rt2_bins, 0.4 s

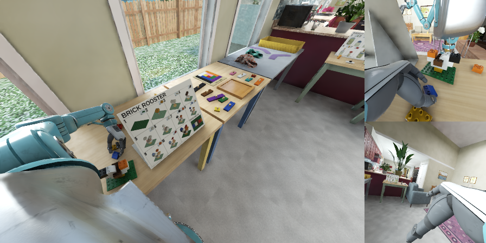R 571 -393 313, 70 1 -71, 51 -70 50, 72, tips 15 -12 123, 16 105 124, 6 43 75. L 212 509 28, -60 -23 -77, -35 94 0, 26, tips 15 -19 124, 15 -75 126, 7 -44 74. Base. Head 36 46. Camera 156 47 585, 56 41 -72, 59 -81 0

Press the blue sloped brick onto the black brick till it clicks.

0 128 128 128 128 128 128 65 128 128 128 128 128 128 128 128 128 128 128 121 128 128 128 217 128 125 128 128 133 128 128 128 128 128 128 128 128 128
